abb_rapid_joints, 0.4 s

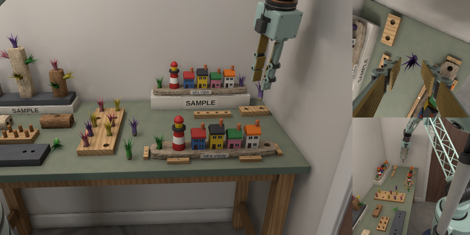R joints 15 47 80 13 50 8, 943 -182 210, 11 15 -98, -50 -85 -18, 49. Torso joints 144. Base. Camera 55 -567 544, 67 58 -46, 66 -76 -1
MoveAbsJ [14.7,46.6,80.0,12.6,50.4,8.2], vmax, fine, tool0;
g_MoveTo 49.4;
Set_torso [144.2];
Set_base [0.0,0.0,0.0];

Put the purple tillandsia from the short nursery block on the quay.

MoveAbsJ [20.1,43.1,87.8,12.8,47.6,2.7], vmax, fine, tool0;
g_MoveTo 48.4;
Set_base [-0.1,0.0,0.0];
